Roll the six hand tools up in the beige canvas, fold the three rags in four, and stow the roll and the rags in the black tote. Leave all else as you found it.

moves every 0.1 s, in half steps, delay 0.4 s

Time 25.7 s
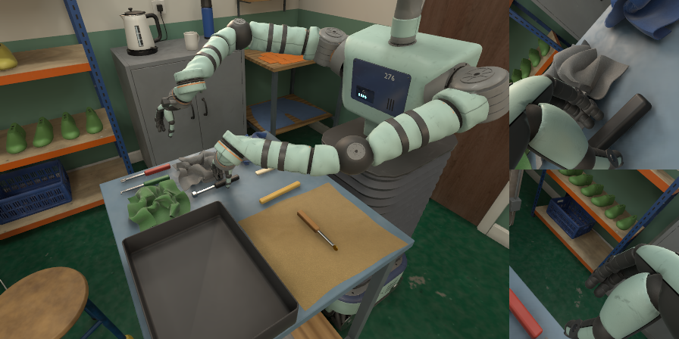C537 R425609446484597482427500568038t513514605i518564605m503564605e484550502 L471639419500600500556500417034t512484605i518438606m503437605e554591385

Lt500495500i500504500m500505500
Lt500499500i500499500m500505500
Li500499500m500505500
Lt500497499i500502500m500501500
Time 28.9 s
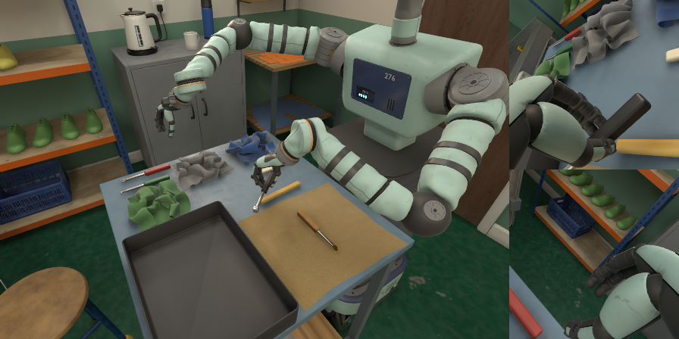C537 R425609446484597482427500568038t513514605i518564605m503564605e484550502 L505626399500600500597500474011t512473604i518450605m504449605e583603350

L527498465498468499500
L527498465498468499500
L529498466500468500500t503481493i499513495
L528498468500468500500
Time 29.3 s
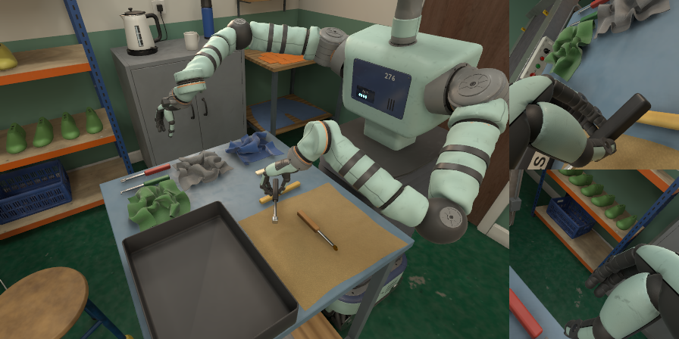C537 R425609446484597482427500568038t513514605i518564605m503564605e484550502 L510626391499600500600501499011t512473604i518450605m504449605e589604347

L527498465498468499500
L527498465499468497500
L526500467500470500500
L525504468500472500500
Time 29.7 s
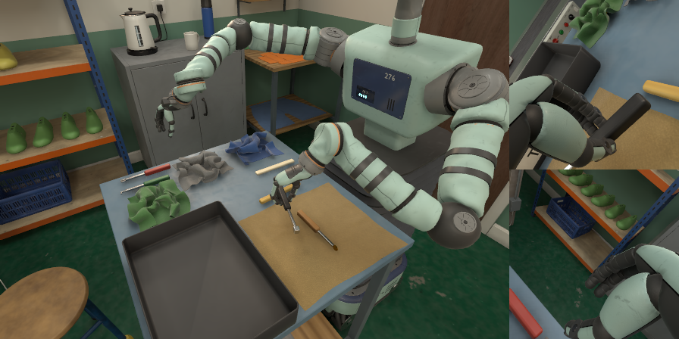C537 R425609446484597482427500568038t513514605i518564605m503564605e484550502 L516626384499600500597501524011t513473604i517450605m504449605e594605344

L523508472500476500500
L516518479500486500500
L511526486498494499500
L508524491
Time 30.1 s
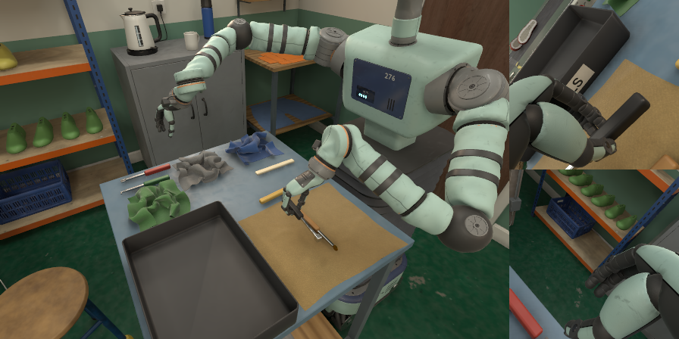C537 R425609446484597482427500568038t513514605i518564605m503564605e484550502 L521627376499600500589500546011t513473604i517450605m504449605e598605343

L506516494
L504506498
hold
hold
